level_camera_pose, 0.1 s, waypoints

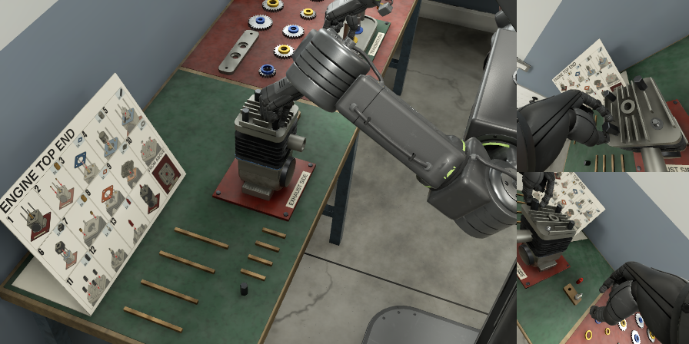R 186 882 1243, 0 100 0, -99 0 13, 15, tips 13 20 104, 13 58 105, 5 37 62, -8 34 55, -18 33 50. L 39 913 1007, -1 100 -1, 100 1 6, 4, tips 3 -27 105, 23 -49 105, 5 -37 58, -9 -34 52, -18 -35 47. Base. Camera 1954, 0 73 68, 100 -1 0
R546721561500600500401500513015t500500500i500500500m500500500r500500500l500500500 L510728502499600499600501506004t500500500i500500500m500500500r500500500l500500500 B500500500

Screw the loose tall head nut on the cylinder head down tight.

R547721561500600500401500514015t499500500i499500500 L510728502499600500600501506002t511497499i491503499m500500499 B499500500
